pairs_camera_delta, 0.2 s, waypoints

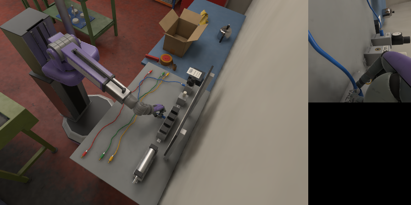R 49 92 1204, 45 69 57, 48 -73 49, 0, tips 16 37 121, 16 62 122, 6 36 85, -9 31 77, -18 32 69. Base. Camera 1126, 10 -51 -86

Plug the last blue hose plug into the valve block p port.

position x=+3 y=+1 z=-1 rotation rx=+0.3 ry=-1.6 rz=-2.6 grip=+1 thumb thumb_x=+3 thumb_y=+22 thumb_z=-10 index index_x=+4 index_y=-24 index_z=-8 middle middle_x=+0 middle_y=-2 middle_z=-4 ring ring_x=+0 ring_y=-1 ring_z=-4 little little_x=+2 little_y=-1 little_z=-4
